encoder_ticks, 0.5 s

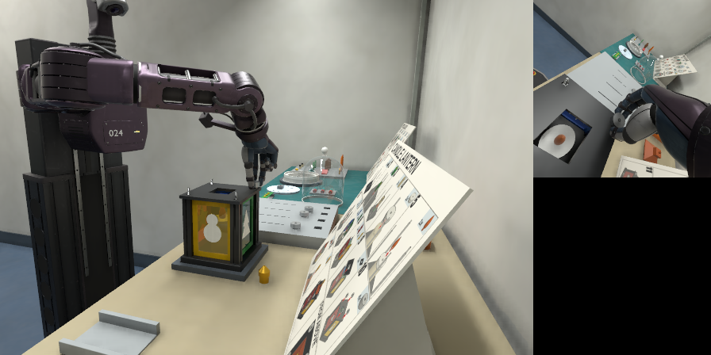R joints 92 23 -95 77 122 -64 -58, 511 24 134, 1 -1 -100, -23 97 -1, 21, tips 13 22 105, 20 56 106, 5 56 105, -8 34 55, -18 32 50. Torso joints 642. Base. Camera 900 -563 287, -51 84 -20, 85 52 2
3090,2311,972,2923,3437,1317,1393,21,13,22,105,20,56,106,5,56,105,-8,34,55,-18,32,50,642,0,0,2048

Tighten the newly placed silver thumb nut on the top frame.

3090,2312,972,2925,3436,1317,1394,1,16,47,95,18,41,101,5,43,100,-8,34,51,-17,33,46,642,0,0,2048
